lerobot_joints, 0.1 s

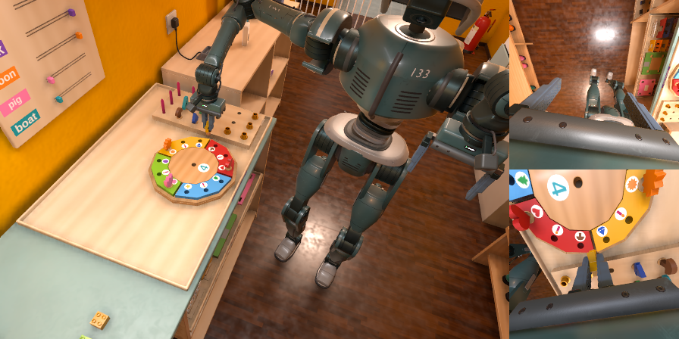R joints 83 104 -111 116 -101 65 -1, 256 -490 122, -1 0 -100, 25 -97 0, 11. L joints 120 52 -90 116 -62 103 -113, 357 201 437, 0 0 -100, 0 -100 0, 110. Torso joints 488. Base. Camera 950 80 911, -59 -31 -75, -55 83 10
{"right_j1.pos": 83.4, "right_j2.pos": 104.3, "right_j3.pos": -111.3, "right_j4.pos": 115.5, "right_j5.pos": -101.0, "right_j6.pos": 64.8, "right_j7.pos": -1.1, "right_grip.pos": 10, "left_j1.pos": 120.3, "left_j2.pos": 52.1, "left_j3.pos": -89.6, "left_j4.pos": 115.7, "left_j5.pos": -62.1, "left_j6.pos": 103.2, "left_j7.pos": -112.9, "left_grip.pos": 100, "t1.pos": 488.0, "forward.pos": 0.0, "left.pos": 0.0, "turn_left.pos": 0.0}

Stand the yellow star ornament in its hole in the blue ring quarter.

{"right_j1.pos": 83.5, "right_j2.pos": 94.5, "right_j3.pos": -109.5, "right_j4.pos": 111.5, "right_j5.pos": -99.5, "right_j6.pos": 65.8, "right_j7.pos": 4.5, "right_grip.pos": 0, "left_j1.pos": 120.3, "left_j2.pos": 52.1, "left_j3.pos": -89.6, "left_j4.pos": 115.7, "left_j5.pos": -62.1, "left_j6.pos": 103.2, "left_j7.pos": -113.0, "left_grip.pos": 100, "t1.pos": 487.9, "forward.pos": 0.2, "left.pos": 0.0, "turn_left.pos": 0.0}
